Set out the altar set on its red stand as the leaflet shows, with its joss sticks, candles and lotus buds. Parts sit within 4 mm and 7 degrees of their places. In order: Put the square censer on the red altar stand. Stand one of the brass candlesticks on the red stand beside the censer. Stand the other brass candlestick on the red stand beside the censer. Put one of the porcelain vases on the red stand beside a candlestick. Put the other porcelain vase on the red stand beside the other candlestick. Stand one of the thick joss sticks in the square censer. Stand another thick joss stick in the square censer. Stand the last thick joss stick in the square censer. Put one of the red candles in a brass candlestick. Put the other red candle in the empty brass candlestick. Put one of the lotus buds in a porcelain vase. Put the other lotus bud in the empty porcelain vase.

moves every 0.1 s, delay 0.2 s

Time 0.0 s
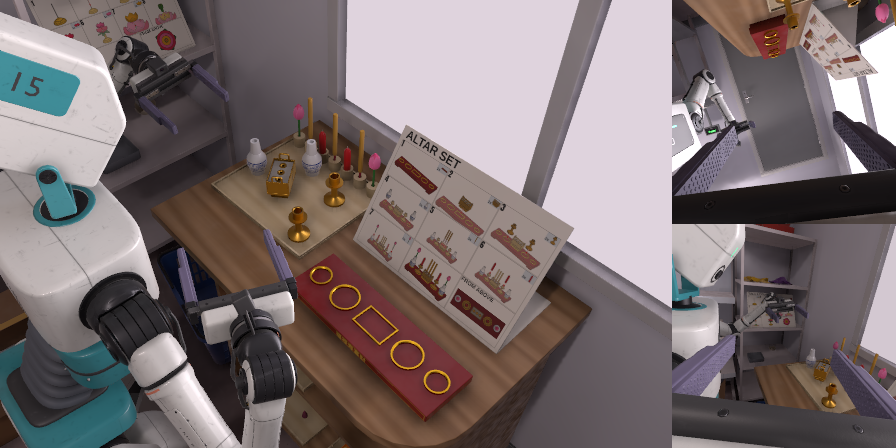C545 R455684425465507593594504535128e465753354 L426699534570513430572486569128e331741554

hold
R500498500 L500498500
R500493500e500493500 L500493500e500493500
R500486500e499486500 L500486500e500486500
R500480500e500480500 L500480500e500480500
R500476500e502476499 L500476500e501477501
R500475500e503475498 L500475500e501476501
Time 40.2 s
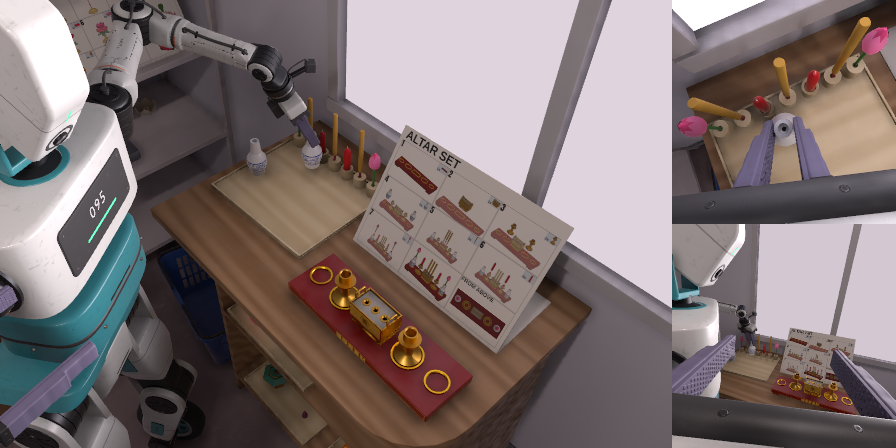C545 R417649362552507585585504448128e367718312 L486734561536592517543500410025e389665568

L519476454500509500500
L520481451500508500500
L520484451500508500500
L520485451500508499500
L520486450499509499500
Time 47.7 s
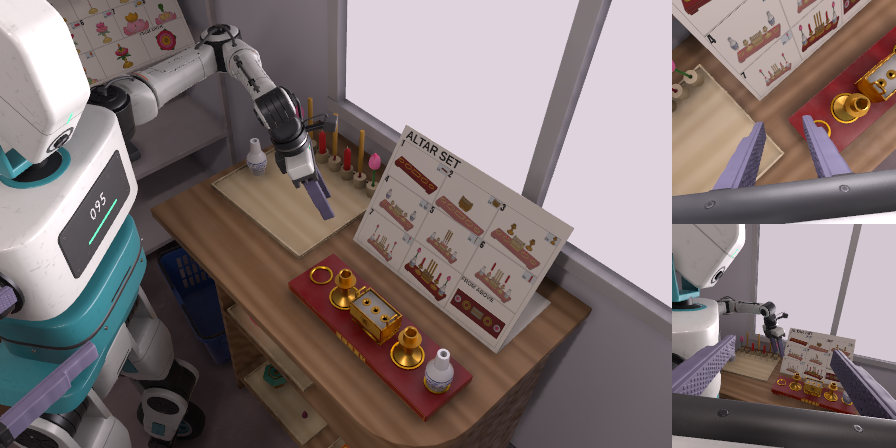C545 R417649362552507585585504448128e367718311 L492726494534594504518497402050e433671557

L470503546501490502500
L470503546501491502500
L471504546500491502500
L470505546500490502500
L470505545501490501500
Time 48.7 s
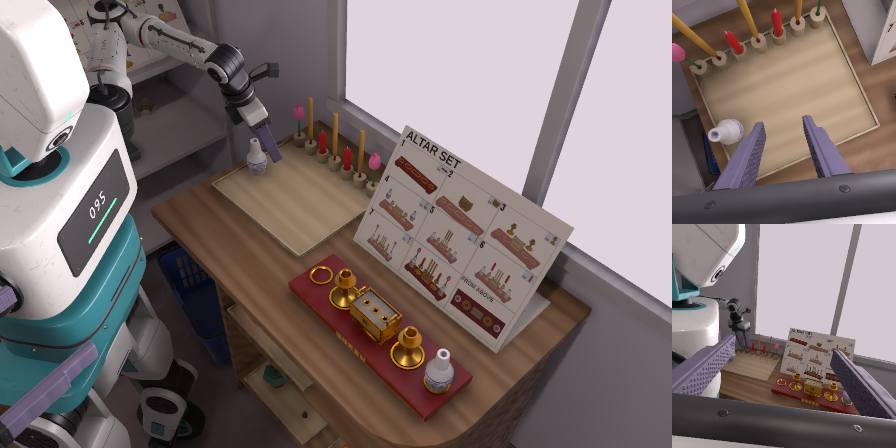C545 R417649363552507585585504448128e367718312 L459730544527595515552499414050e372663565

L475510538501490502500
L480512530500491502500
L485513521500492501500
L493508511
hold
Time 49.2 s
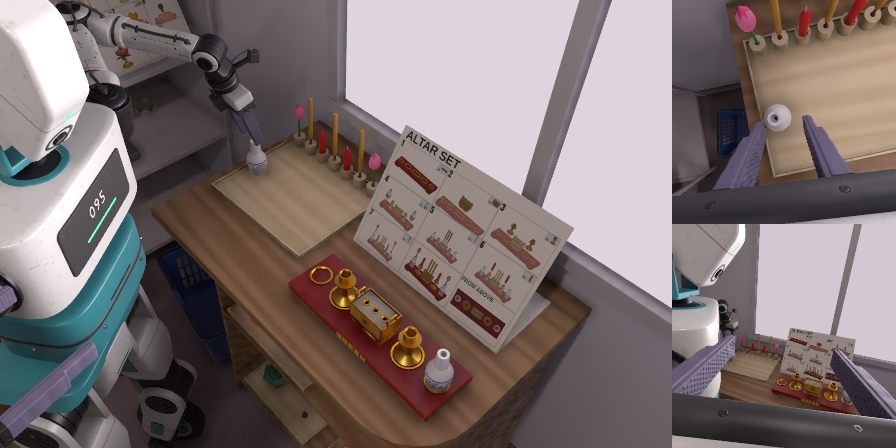C545 R417649362552507585585504448128e367717312 L447736562522596519566500425050e358662559

hold
hold
hold
L502510502
L505519504
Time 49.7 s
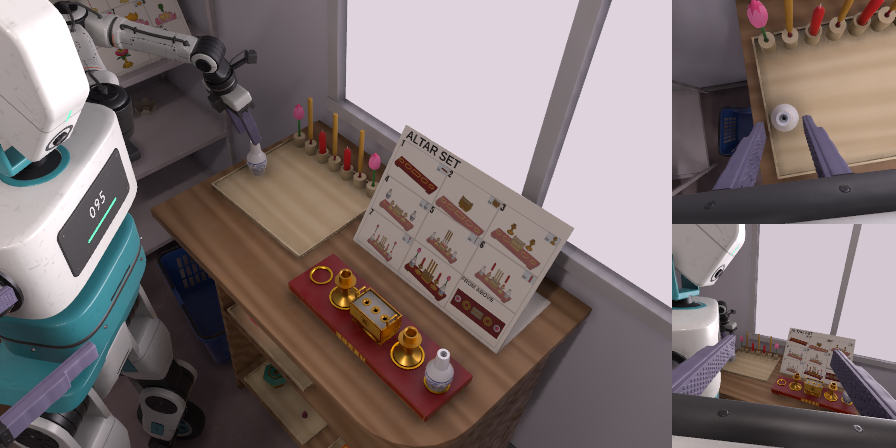C545 R417649362552507585585504448128e367717312 L446737563522596520567500426050e357662559

L506521505
L505519504500500500484
L503514503
L502508502
L501504500
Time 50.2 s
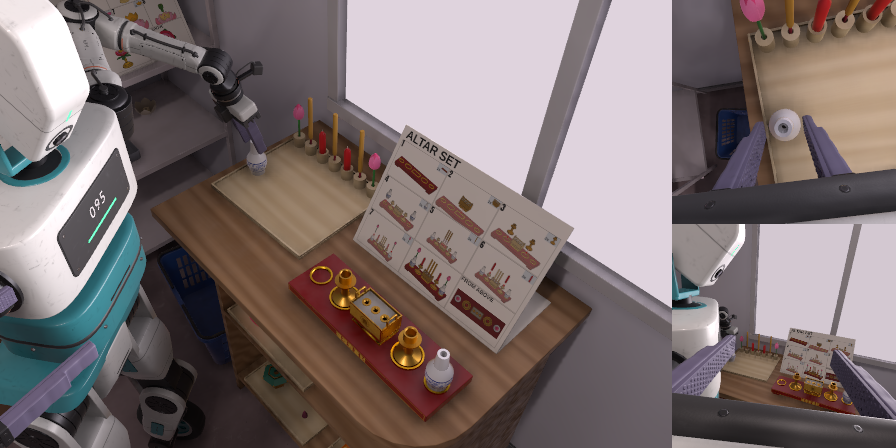C545 R417649362552507585585504448128e367717312 L448747565522596519567500426047e362662561

hold
L500500500
L500500500500500500486e499504500
hold
L500500500
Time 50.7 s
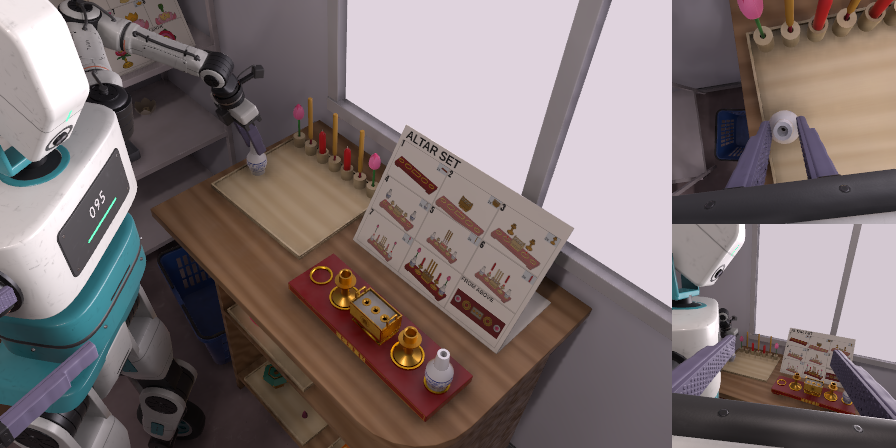C545 R417649362552507585585504448128e367717312 L449748565522596519567500426026e362663561

hold
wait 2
L500488500
L501476497500501500500
L506470487500504500500
L511471475500507500500
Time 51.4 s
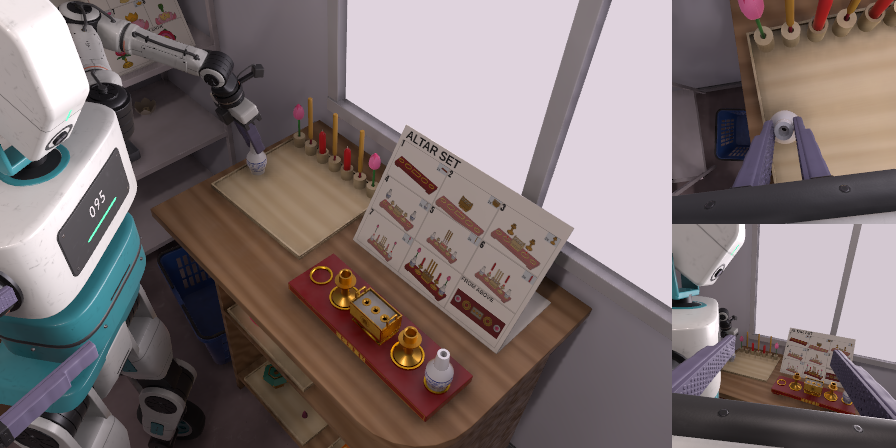C545 R417649363552507585585504448128e367717312 L449744565522596519567500425026e361662561

L517478463500509500500e519505508
L521486455500510500500
L523491452500510500500
L522495451500510500500
L523497451499510500500
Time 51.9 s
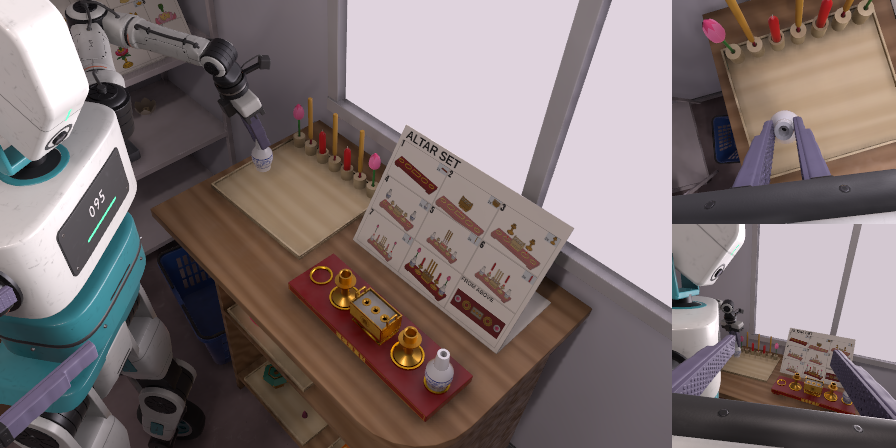C545 R417649363552507585585504447128e367717312 L458732545524596516553500415026e374663565

L523498451499510500500e552509506
L522499451499510500500
L522499451499510499500
L523499451499510499500
L522500451500509500500
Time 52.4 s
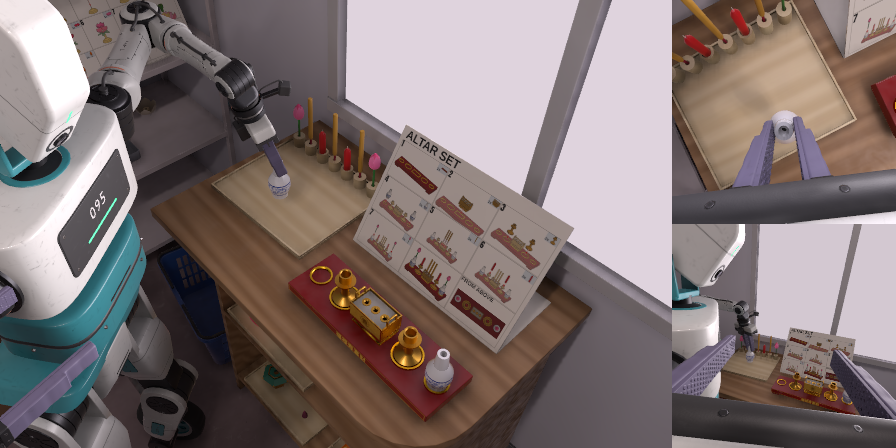C545 R417649362552507585585504447128e367717311 L470731521526596511538500408026e403667568

L522500451500509500500
L523500451499510499500
L522501450499510499500e550505473
L521502451499510500500e547503469
L521504455500510500500
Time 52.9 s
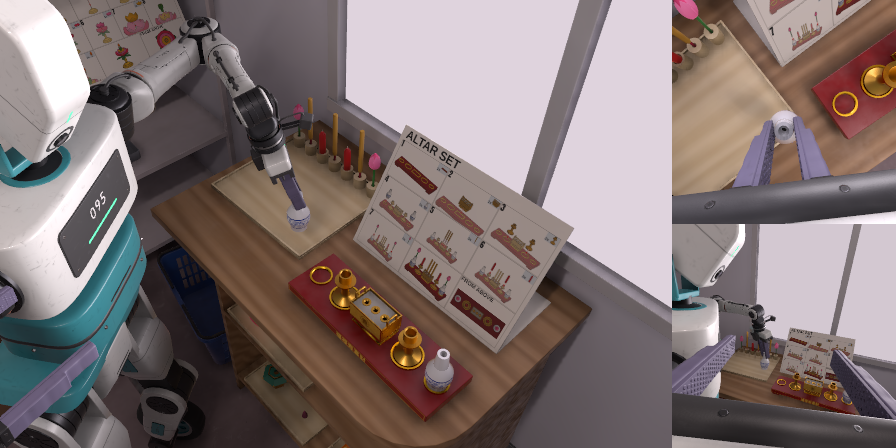C545 R417649363552507585585504447128e367717312 L483732491528596505519499402026e435672557

L519506459499510499500
L514509468499509499500
L509512479499507499500
L504508489
L501503497500501500500
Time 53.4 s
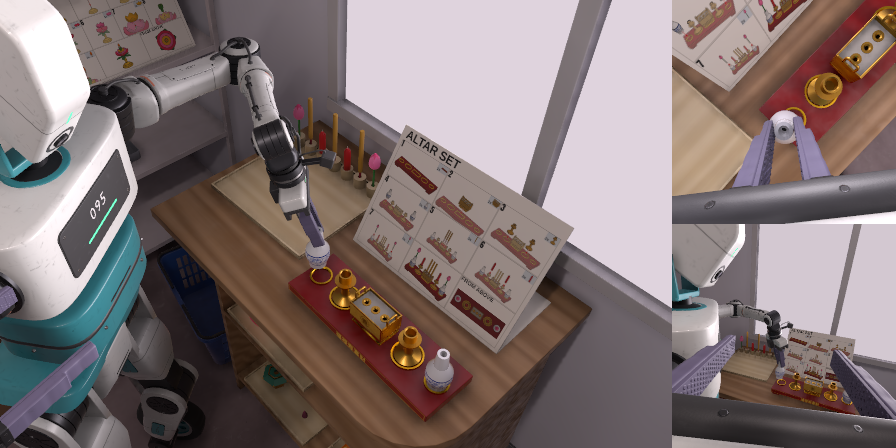C545 R417649362552507585585504447128e367717311 L492735473529596500504499400026e450675544

hold
hold
L500503500
L500507500
L499508500
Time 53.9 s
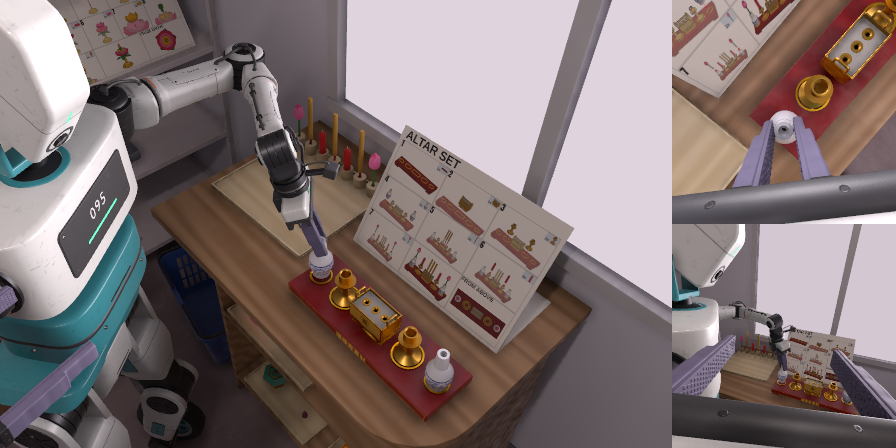C545 R417649362552507585585504448128e367718311 L493738471529596500502499400026e451676543

L499506500
L500505500
L500504501
hold
hold
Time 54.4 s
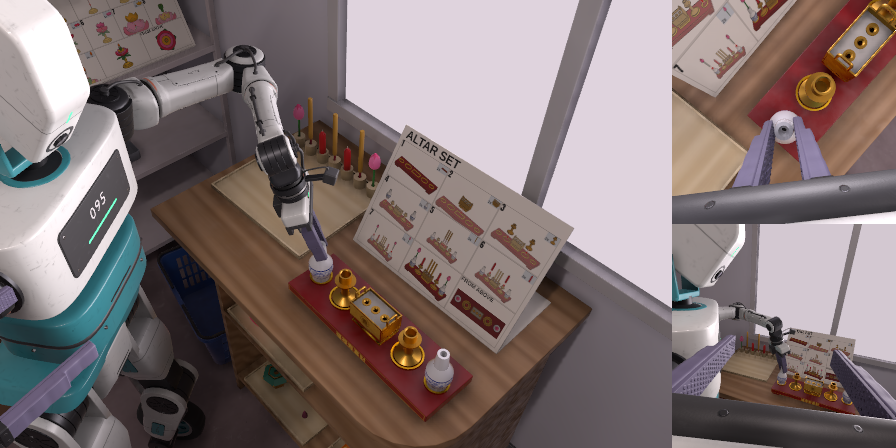C545 R417649362552507585585504448128e367718311 L493741471529596500502499400026e451677543

hold
L500500499500500500517
hold
hold
hold
hold
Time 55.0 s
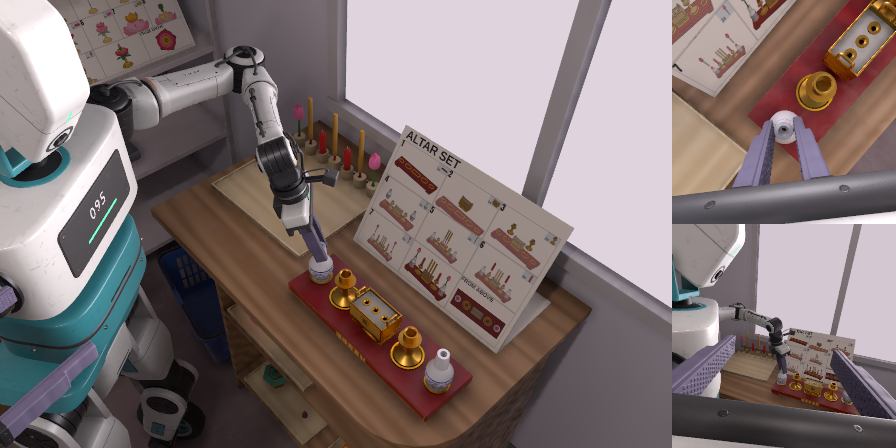C545 R417649362552507585585504448128e367718311 L493741471529596500502499400036e451677543

hold
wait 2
L500487500
L501474502
L502466510500499500500
L504464521500498499489e489482513
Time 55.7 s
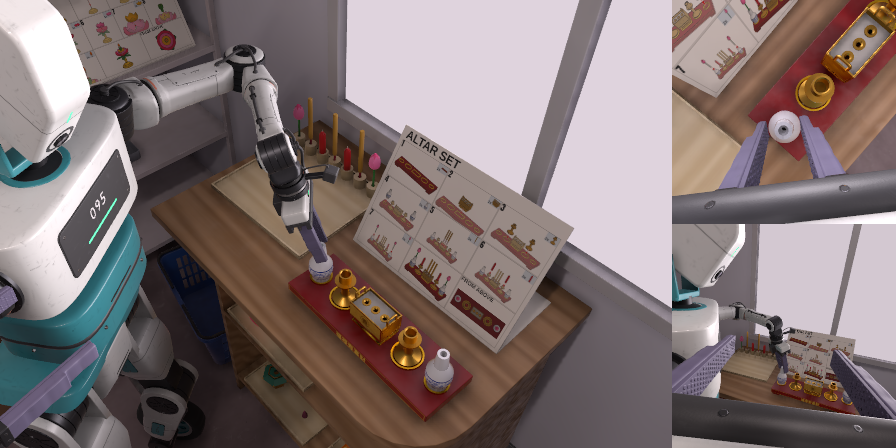C545 R417649362552507585585504448128e367718311 L493736471529596499502499400043e451675543

L507471535500496499500
L509480547501495499500
L511487553501495499500
L511491554501496499500
L511493554501496499500
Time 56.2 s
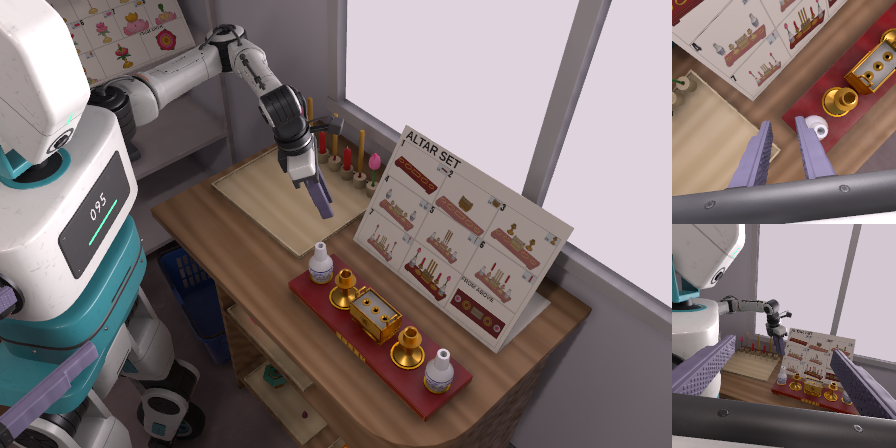C545 R417649362552507585585504448128e367718311 L497722491531595502509499400032e438670554

L511493554501495499500
L512494555501495499500
L511495555501496499500e474495511
L511496554501496499500
L511496553501495498500
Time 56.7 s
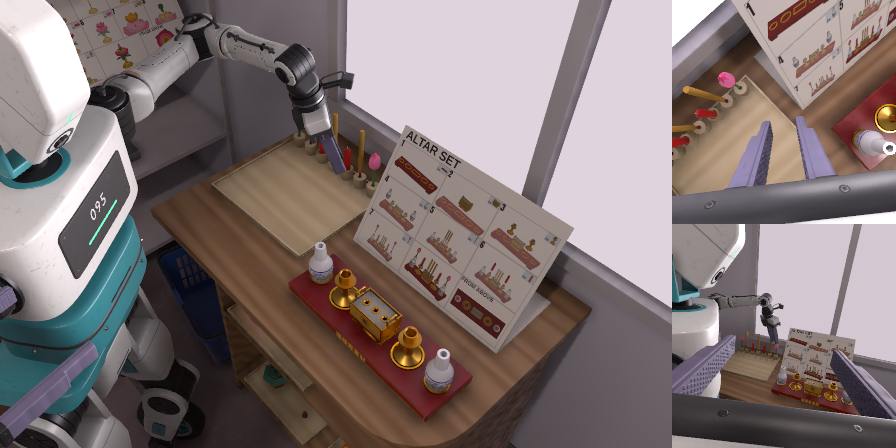C545 R417649362552507585585504448128e367718311 L502718521532595505516500401032e422669563

L510498551501495499500
L510499547501495499500
L508504538501496499500
L505508527501497499500
L502506514501498499500
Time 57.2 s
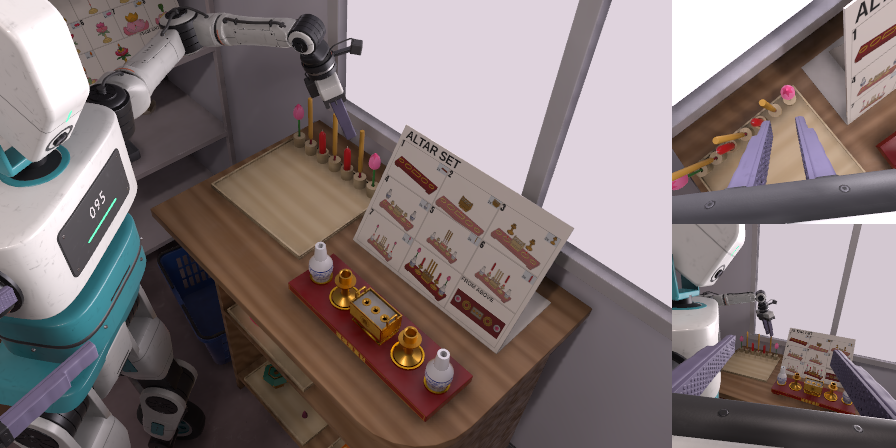C545 R417649362552507585585504448128e367718312 L507718547533594508525500403032e415668565

hold
hold
hold
L505513501
L510525502
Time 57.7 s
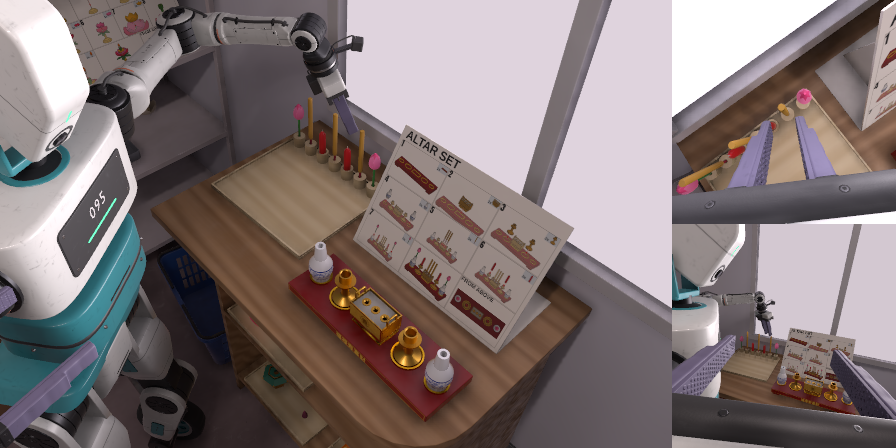C545 R417649362552507585585504448128e367717312 L508720551534594510526501403032e414668566

L512530503
L510527503500500500488
L507519502
L504512501
L502506500
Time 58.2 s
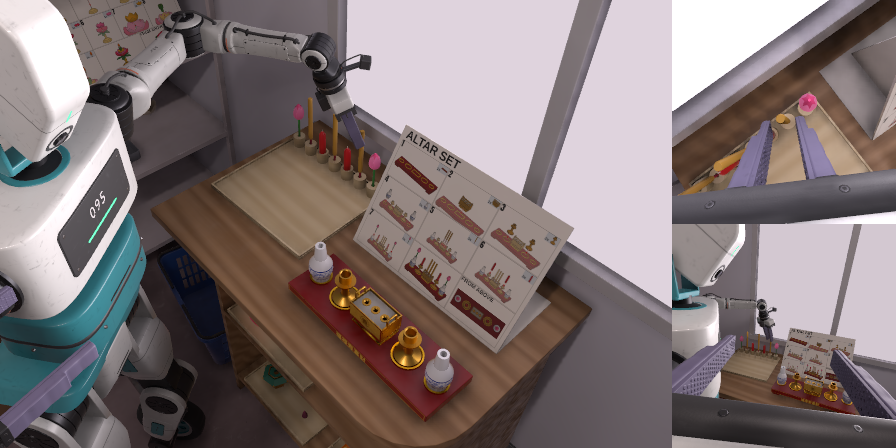C545 R417649362552507585585504448128e367717312 L513733552533594510526501404022e418670564

hold
hold
L500499500500500499490
hold
L500500501500500500500
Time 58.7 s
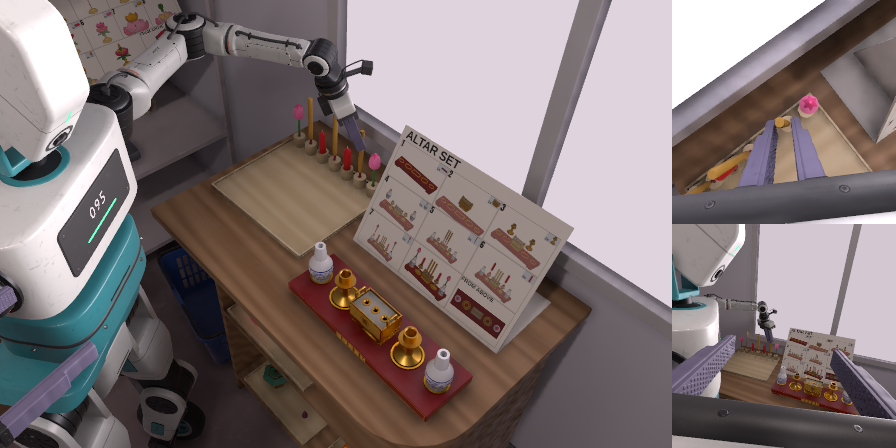C545 R417649362552507585585504448128e367717312 L513734552534594510526500403011e418670564

hold
hold
hold
L500488500
L500474500
L500462499
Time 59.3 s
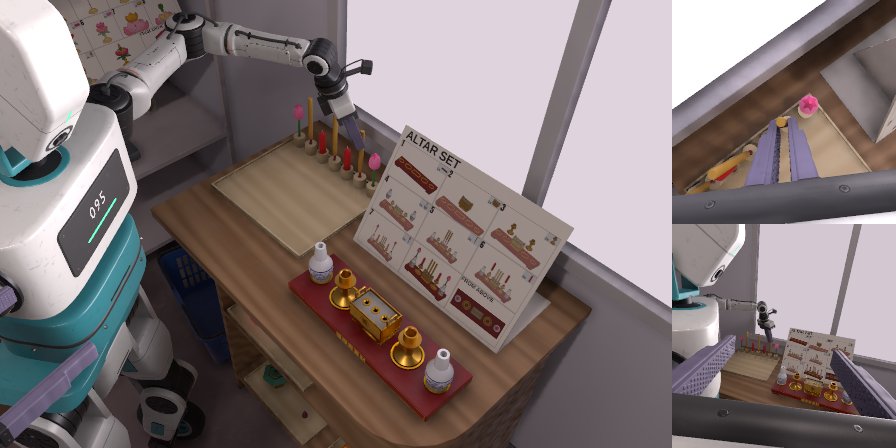C545 R417649362552507585585504448128e367717312 L513734552534594509526500403011e418670564

L499457496500501500500
L496460482500504500500
L493466467500507501500
L492476455500509501500
Re500500499 L493486449500509500500e513495495
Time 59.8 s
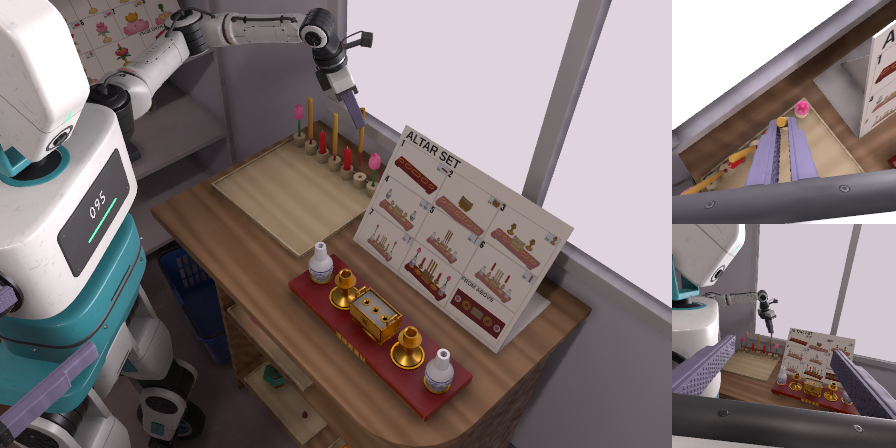C545 R417649363552507585585504448128e367717312 L512712545534594507521500402011e420668564

L496492446500508500500
L498494446500508500500
L501497445500508501500
L503498445500508501500
L505498445500508501500
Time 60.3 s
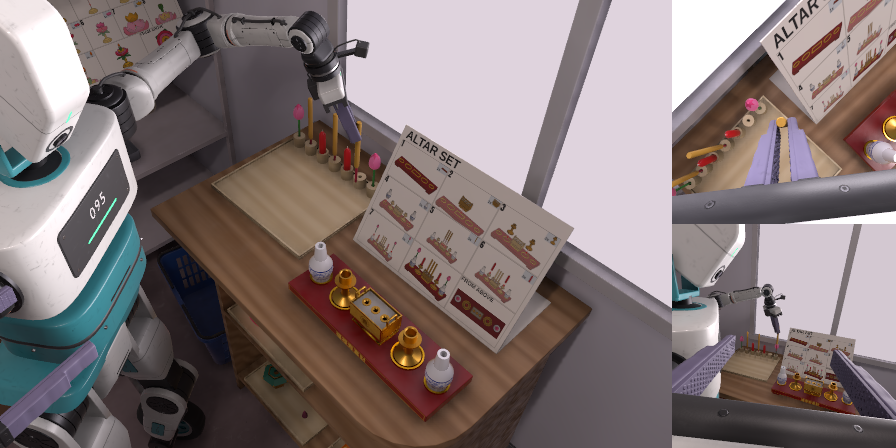C545 R417649362552507585585504448128e367717311 L510707519535594503506501400011e431666559

L507498446500508500500
L509499447500508500500e531494474
L510499446499508500500e530495472
L510499446499508500500e529497470
L510500447500508500500
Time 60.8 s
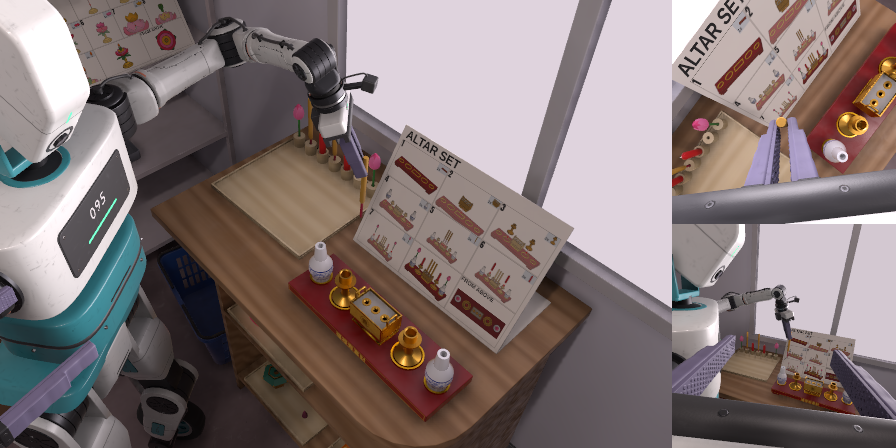C545 R417649363552507585585504447128e367718311 L514706489534594499491502400011e449665545

L511501447500508500500
L511501446500508500500
L510501446500509500500
L509502447500509500500e518495460
L508504450499508499500
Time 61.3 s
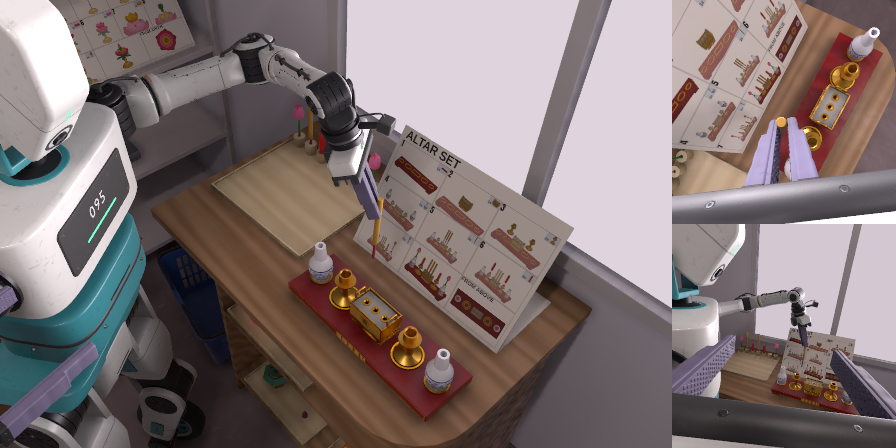C545 R417649362552507585585504447128e367717312 L520706460533594494476502403011e464664524

L507505455499508499500
L504510465500507500500
L502514476500506500500
L501510488
hold
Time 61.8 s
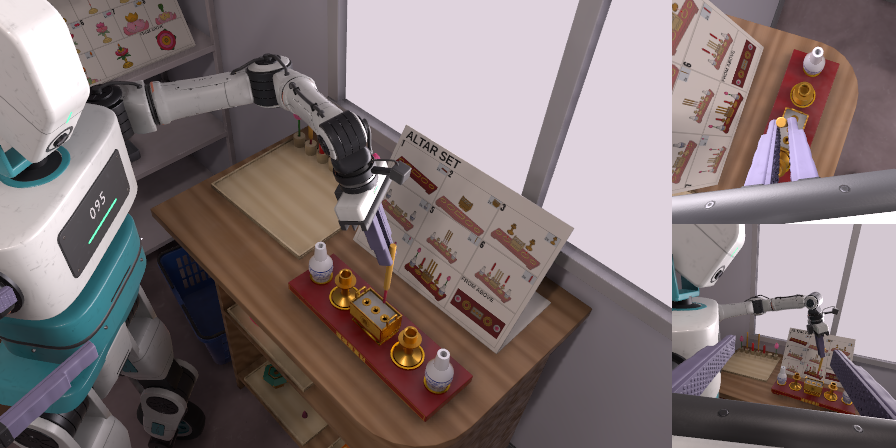C545 R417649362552507585585504447128e367717311 L524711435531595489461502408011e470664508

hold
hold
L500504500499500500500
L500508500
L500510501
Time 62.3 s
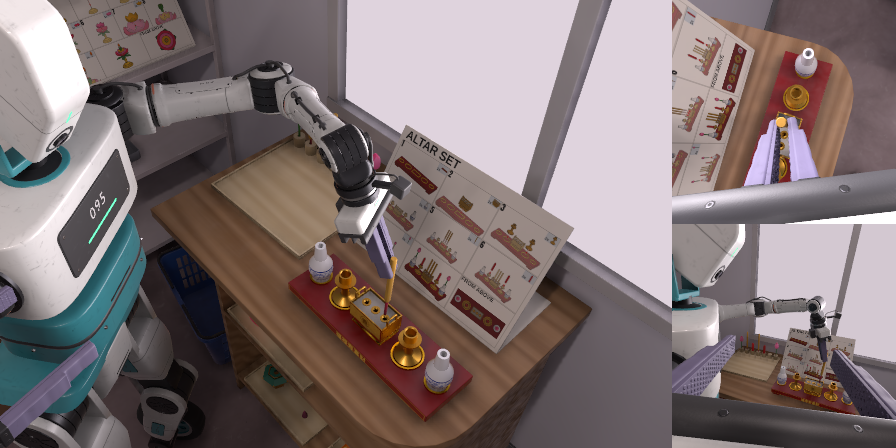C545 R417649362552507585585504448128e367718312 L524712434531594488461501408011e470665508

L500509500
L500510500
L500512500
L500513500
L501511500
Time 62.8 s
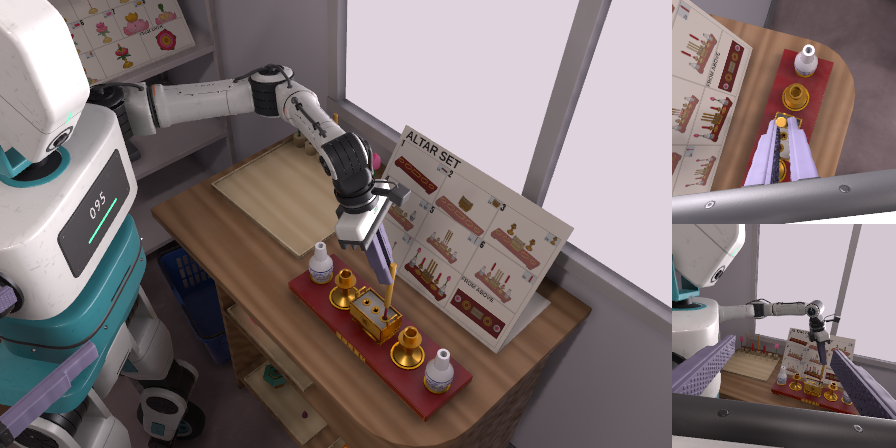C545 R417649362552507585585504448128e367718312 L524717434531594488461501408011e470668508

L501508500
L500506500
hold
hold
hold
